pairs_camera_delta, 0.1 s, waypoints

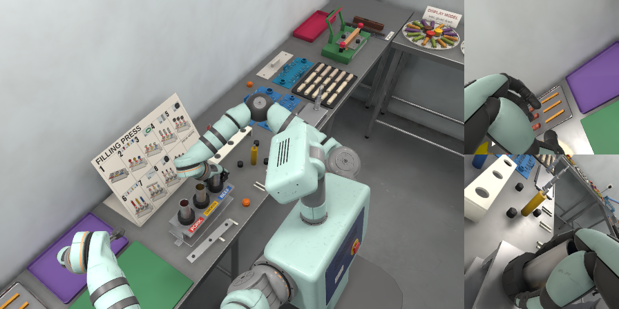R -60 98 1337, 2 65 76, 82 -44 36, 49, tips 14 10 105, 20 72 105, 5 71 105. L -358 271 895, 0 67 75, 94 26 -24, 21, tips 14 -16 90, 14 -62 92, 5 -37 63. Base. Camera 1181, 0 -67 -75

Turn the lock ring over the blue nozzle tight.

R: position x=+1 y=-1 z=+1 rotation rx=+0.0 ry=+25.2 rz=+27.9 grip=-14 thumb thumb_x=+1 thumb_y=+11 thumb_z=-1 index index_x=-1 index_y=-6 index_z=+0 middle middle_x=+0 middle_y=-6 middle_z=-1 | L: position x=+1 y=+0 z=+0 rotation rx=+0.4 ry=-0.6 rz=-0.4 grip=-1 thumb thumb_x=+0 thumb_y=+0 thumb_z=+1 middle middle_x=+0 middle_y=+0 middle_z=+0 | base forward=+0 left=+0 turn_left=+0.0
